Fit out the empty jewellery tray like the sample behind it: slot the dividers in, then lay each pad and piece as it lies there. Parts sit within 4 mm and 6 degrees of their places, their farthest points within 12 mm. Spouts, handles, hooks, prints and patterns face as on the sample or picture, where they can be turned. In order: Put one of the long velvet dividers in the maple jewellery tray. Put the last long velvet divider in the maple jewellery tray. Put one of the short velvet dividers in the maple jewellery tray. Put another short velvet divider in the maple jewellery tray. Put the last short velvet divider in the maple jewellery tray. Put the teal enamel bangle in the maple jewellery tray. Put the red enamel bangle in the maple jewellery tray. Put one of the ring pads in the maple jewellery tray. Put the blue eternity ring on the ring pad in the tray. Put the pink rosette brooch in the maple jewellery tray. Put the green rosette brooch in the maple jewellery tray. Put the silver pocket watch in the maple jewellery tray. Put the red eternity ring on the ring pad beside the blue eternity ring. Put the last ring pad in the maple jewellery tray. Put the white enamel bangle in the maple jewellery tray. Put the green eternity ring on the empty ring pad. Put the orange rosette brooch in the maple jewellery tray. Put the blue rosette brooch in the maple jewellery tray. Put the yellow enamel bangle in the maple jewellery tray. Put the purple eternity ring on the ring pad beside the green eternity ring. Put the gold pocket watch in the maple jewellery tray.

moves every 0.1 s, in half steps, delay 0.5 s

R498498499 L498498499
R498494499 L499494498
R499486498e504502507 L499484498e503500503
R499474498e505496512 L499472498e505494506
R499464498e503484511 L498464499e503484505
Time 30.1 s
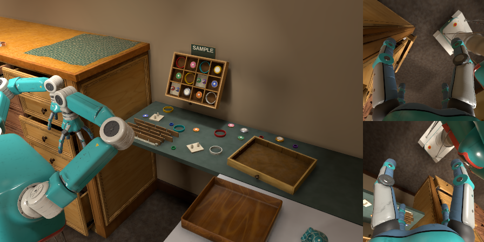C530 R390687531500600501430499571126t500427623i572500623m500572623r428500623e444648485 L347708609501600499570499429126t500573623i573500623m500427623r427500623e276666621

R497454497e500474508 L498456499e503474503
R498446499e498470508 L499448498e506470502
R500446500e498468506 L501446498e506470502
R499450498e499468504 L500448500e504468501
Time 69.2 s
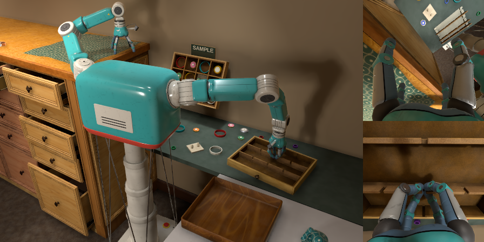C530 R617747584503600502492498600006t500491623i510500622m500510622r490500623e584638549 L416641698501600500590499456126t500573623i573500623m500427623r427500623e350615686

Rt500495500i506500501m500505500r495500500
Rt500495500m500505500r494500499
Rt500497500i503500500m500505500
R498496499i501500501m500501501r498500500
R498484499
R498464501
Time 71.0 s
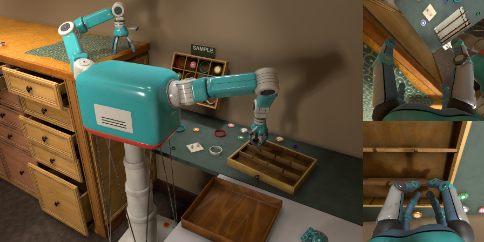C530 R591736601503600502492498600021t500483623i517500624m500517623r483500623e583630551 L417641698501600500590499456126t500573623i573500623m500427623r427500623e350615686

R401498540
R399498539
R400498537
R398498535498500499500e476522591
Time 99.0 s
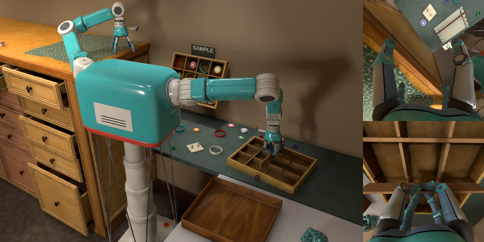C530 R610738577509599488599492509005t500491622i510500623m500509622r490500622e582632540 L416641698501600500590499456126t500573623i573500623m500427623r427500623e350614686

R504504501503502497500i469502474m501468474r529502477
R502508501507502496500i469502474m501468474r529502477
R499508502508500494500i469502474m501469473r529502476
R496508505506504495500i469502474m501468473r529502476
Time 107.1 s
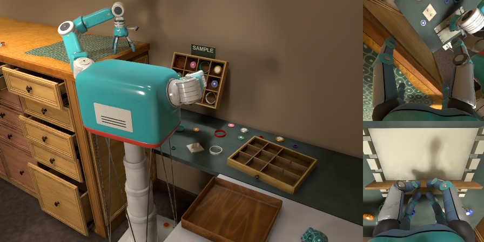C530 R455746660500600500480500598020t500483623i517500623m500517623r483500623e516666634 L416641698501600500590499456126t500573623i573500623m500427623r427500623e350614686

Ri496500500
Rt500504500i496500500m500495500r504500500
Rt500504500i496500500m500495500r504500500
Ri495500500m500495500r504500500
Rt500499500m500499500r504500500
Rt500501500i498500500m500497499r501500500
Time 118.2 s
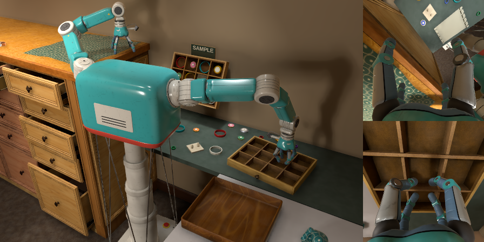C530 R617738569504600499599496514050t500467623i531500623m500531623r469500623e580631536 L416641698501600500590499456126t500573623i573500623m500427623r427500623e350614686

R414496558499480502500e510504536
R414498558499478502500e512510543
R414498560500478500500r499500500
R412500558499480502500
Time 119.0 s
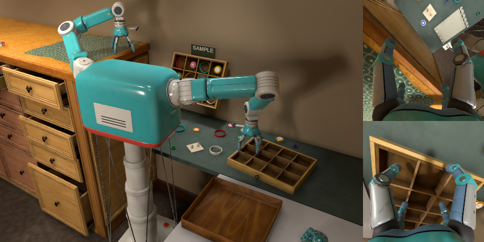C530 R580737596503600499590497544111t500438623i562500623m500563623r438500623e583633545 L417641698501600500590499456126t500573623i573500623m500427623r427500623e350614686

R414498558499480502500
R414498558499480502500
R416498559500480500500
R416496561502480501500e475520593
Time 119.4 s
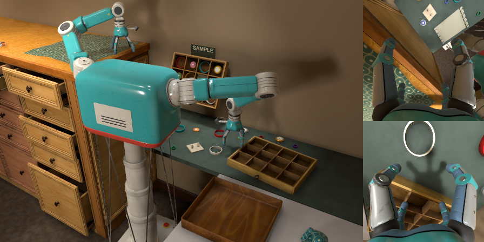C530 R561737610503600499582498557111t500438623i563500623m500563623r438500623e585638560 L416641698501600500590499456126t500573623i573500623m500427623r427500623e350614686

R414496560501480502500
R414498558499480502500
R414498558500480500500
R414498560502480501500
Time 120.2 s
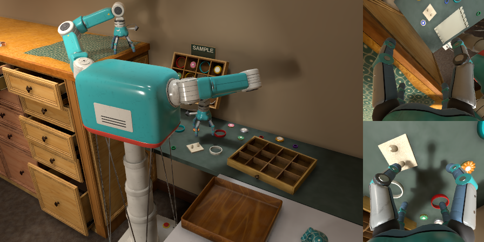C530 R524737637501600500561500579111t500438623i563500623m500563623r438500623e574650600 L417641698501600500590499456126t500573623i573500623m500427623r427500623e350614686

R446524536502488501500e450528537
R469530520502494501500e467528520
R488524507
R498512499500498500500
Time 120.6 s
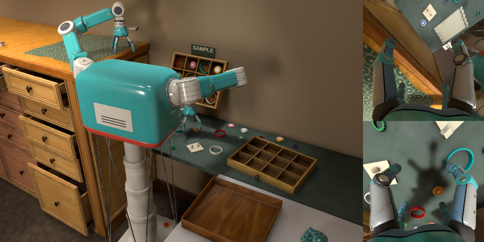C530 R505738651501600500548500588111t500438623i563500623m500563623r438500623e560654616 L416641699501600500590499456126t500573623i573500623m500427623r427500623e350614686

hold
hold
hold
hold
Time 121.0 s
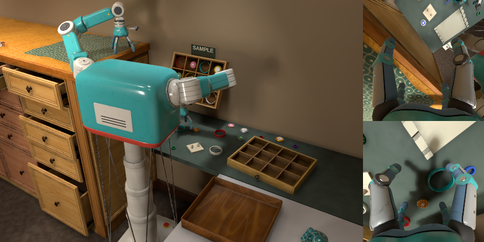C530 R497744657500600500543500590111t500438623i563500623m500563623r438500623e552659622 L416641698501600500590499456126t500573623i573500623m500427623r427500623e350614686

hold
R502514501
R504532501
R504534499
R502526499
hold
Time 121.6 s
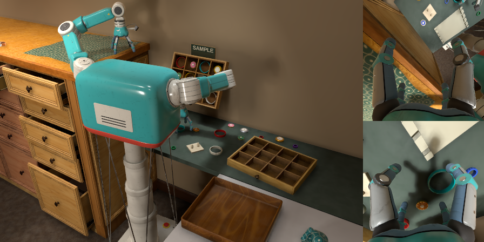C530 R497745656500600500542500591111t500438623i563500623m500563623r438500623e552659622 L417641698501600500590499456126t500573623i573500623m500427623r427500623e350614686

R498502499
hold
hold
Rt500504500i496500500m500496500r504500500
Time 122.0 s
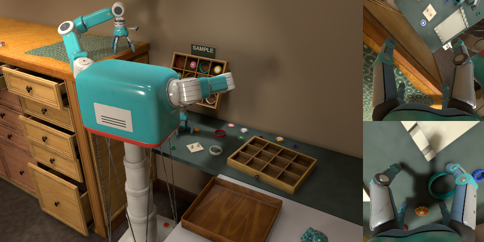C530 R498751657500600500542500591111t500438623i563500623m500563623r438500623e550664621 L417641698501600500590499456126t500573623i573500623m500427623r427500623e350614686

Rt500505500i495500500m500495500r505500500
Ri495500500m500495500
Ri495500500m500495500r505500500
Rt500502500i496500500m500495500r504500500
Ri497500500
Rt500503500i499500500m500499500r502500500
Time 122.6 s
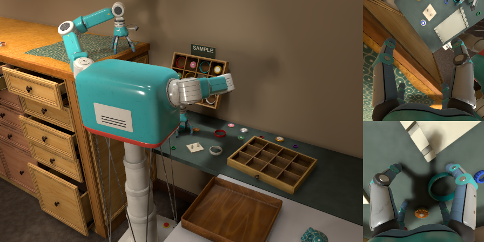C530 R498752657500600500542500591106t500441623i560500623m500560623r440500623e550664621 L416641698501600500590499456126t500573623i573500623m500427623r427500623e350614686

Rt500499500i496500500m500497500r503500500
Rt500503501i490500501m500491501r508500501
Rt500507500i485500500m500485500r514500500
Rt500509500i484500500m500484500r513500500
Rt500499499i499500500m500499500r494500499
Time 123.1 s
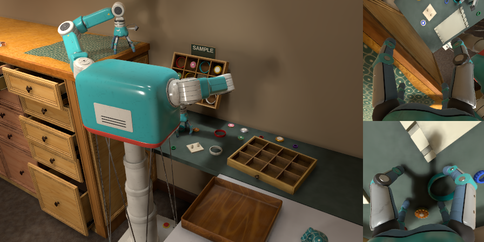C530 R498752657500600500542500591098t500445623i556500623m500556623r446500623e550664621 L416641698501600500590499456126t500573623i573500623m500427623r427500623e350614686

Ri501500500
hold
Ri499500500r495500500
R501496498i498500500
R501480498i497500500
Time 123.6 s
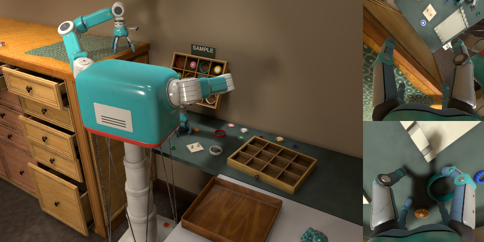C530 R498752657500600500542500591089t500451624i554500623m500554623r458500623e550664621 L416641698501600500590499456126t500573623i573500623m500427623r427500623e350614686

R501460498
R513440491500506500500i496500500
R528428481500514500500m500497500e541448481
R553440468500524500500i496500501e557452462
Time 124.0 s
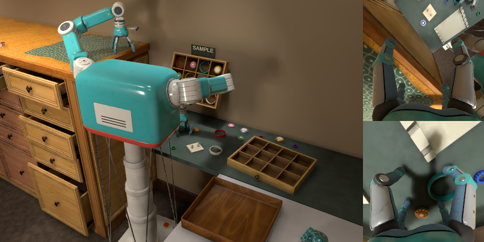C530 R498752657500600500542500591096t500446623i556500623m500555623r446500623e550664621 L416641698501600500590499456126t500573623i573500623m500427623r427500623e350614686

R575464455500532500500e566464444
R586484448500538500500
R586492446500538500500m500496501
R586498446500538500500i496500500
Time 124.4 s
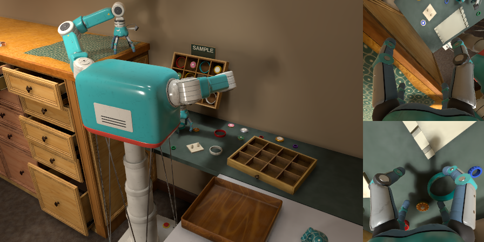C530 R500743656500600500545500589096t500446623i555500623m500555623r446500623e556656619 L416641699501600500590499456126t500573623i573500623m500427623r427500623e350614686

R586498448500538500500
R586498446498538499500i495500500
R586498448498538499500m500495500
R586498448500538500500e530478417
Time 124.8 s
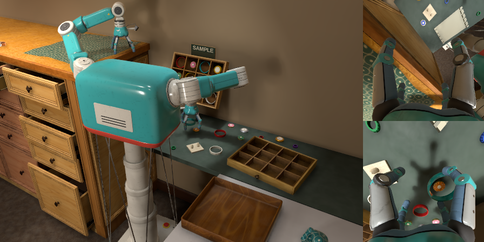C530 R516736646500600500566500575096t500446623i555500623m500555623r446500623e570650605 L417641698501600500590499456126t500573623i573500623m500427623r427500623e350614686

R586498448500538500500e523476419
R588498448500538500500m500495500e519476420
R588498448500538500500m500494500e512476424
R588498448500538500500
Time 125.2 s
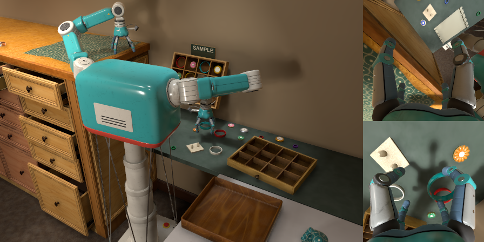C530 R536736634500600500584500554096t500446623i554500623m500555623r446500623e580647586 L417641698501600500590499456126t500573623i573500623m500427623r427500623e350614686

R586498448500538500500i495500500
R586498448500538500500
R588498448500538500500
R588498448500538500500i494500500
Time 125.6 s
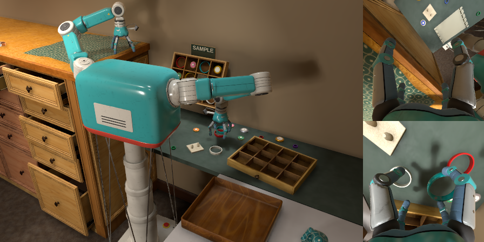C530 R552736624500600500595500531096t500446623i554500623m500555623r446500623e584643573 L417641698501600500590499456126t500573623i573500623m500427623r427500623e350614686

R586498448500538500500
R586498448500538500500
R588498448498538499500
R588498448498538499500i494500501m500494501
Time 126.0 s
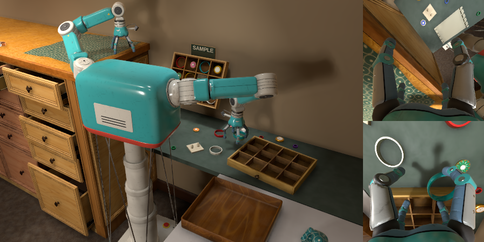C530 R574736611500600500600500498095t500446623i555500623m500554623r446500623e584638554 L416641698501600500590499456126t500573623i573500623m500427623r427500623e350614686

R585498450501538498500
R583500451501536498500e499498496
R576504453500532500500m500493500
R560508465500526500500i493500500
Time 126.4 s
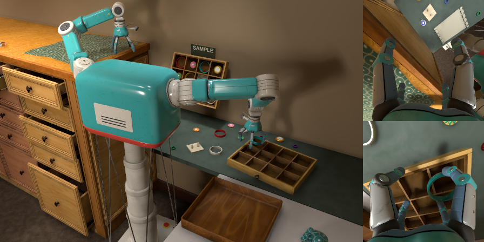C530 R593736600499600500595501469095t500446623i554500623m500555623r446500623e583636545 L416641698501600500590499456126t500573623i573500623m500427623r427500623e350614686

R538512476500518500500
R520508487
R508502494501502498500
hold
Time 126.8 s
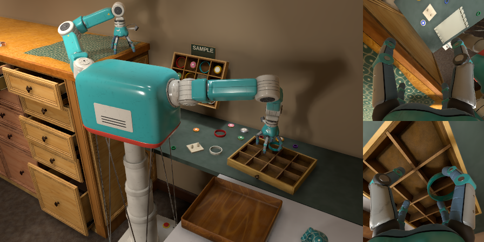C530 R610736590500600500585500447095t500446623i555500623m500555623r446500623e583635543 L416641698501600500590499456126t500573623i573500623m500427623r427500623e350614686

hold
R498498499
Rm500493500
hold
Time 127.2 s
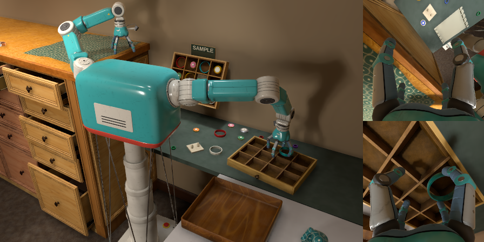C530 R620739584499600500576501436095t500446623i554500623m500554623r446500623e583638544 L417641698501600500590499456126t500573623i573500623m500427623r427500623e350614686

Ri493500500
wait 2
R500498500
R502498499501502498500
R504500499m500492500
R502504499i492500500
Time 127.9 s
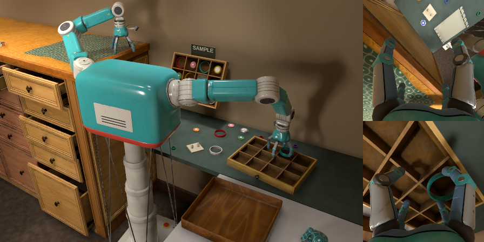C530 R620739584500600500576500435095t500446623i554500623m500554623r446500623e583638544 L416641698501600500590499456126t500573623i573500623m500427623r427500623e350614686

R500508500i492500501
R501510498
R501510498
R500508500m500493501
R498508499
R499508498
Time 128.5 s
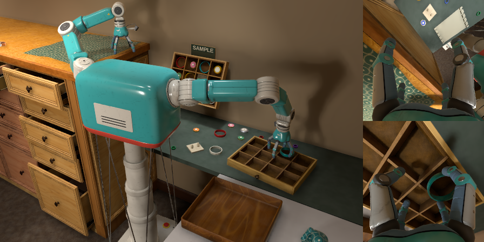C530 R620740584501600501576500435095t500446623i554500623m500554623r446500623e583639545 L416641698501600500590499456126t500573623i573500623m500427623r427500623e350614686

R499508498i492500500
R500508500m500492500
R500510500
R500510500
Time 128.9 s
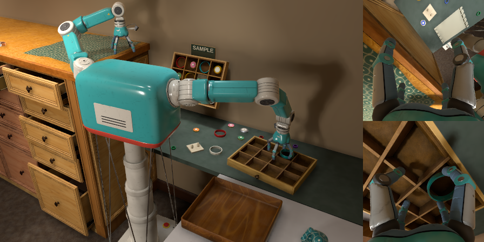C530 R620743585501600501576500435095t500446623i554500623m500554623r446500623e584640546 L417641698501600500590499456126t500573623i573500623m500427623r427500623e350614686

R499508498
R499508498
R499508498m500491500
R498510499
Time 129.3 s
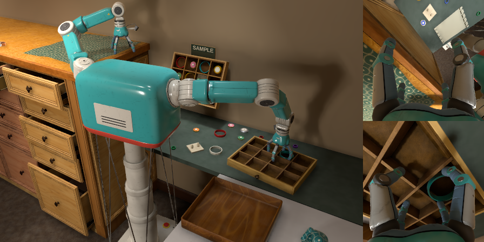C530 R620745584501600501576500435095t500446623i554500623m500554623r446500623e584642547 L416641698501600500590499456126t500573623i573500623m500427623r427500623e350614686

R500508500
Ri492500500
R499498498
hold
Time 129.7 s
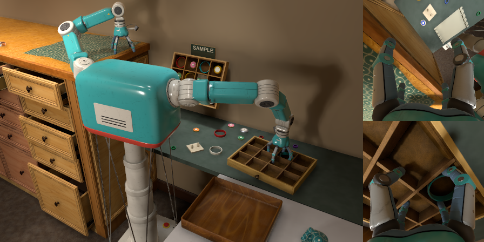C530 R620748584501600501576500435095t500446623i554500623m500554623r446500623e584643548 L416641698501600500590499456126t500573623i573500623m500427623r427500623e350614686

Ri491500500
Rt500495500i496500500m500497501r495500500
Ri497500500m500498501
Rt500496500i498500501m500499501
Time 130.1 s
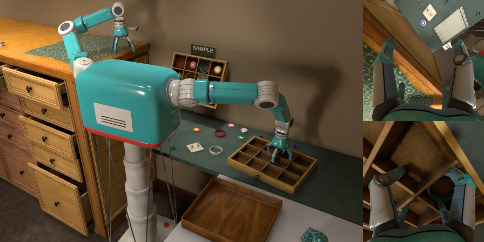C530 R620749585501600500576500435095t500446623i554500623m500554623r446500623e584644548 L417641698501600500590499456126t500573623i573500623m500427623r427500623e350614686

Ri499500501
Rt500499500m500499501
Ri499500500m500500501
Ri499500500
Ri500500499m500501500
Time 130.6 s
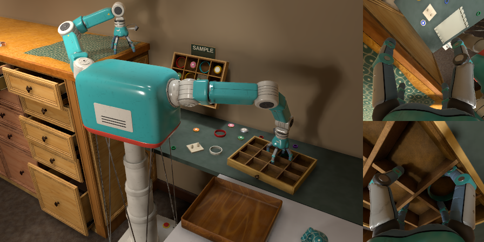C530 R620749584501600501576500435100t500442623i555500623m500555624r442500623e584644548 L417641698501600500590499456126t500573623i573500623m500427623r427500623e350614686

Ri501500500m500501499
hold
Ri501500500m500502499
R500494500i501500500
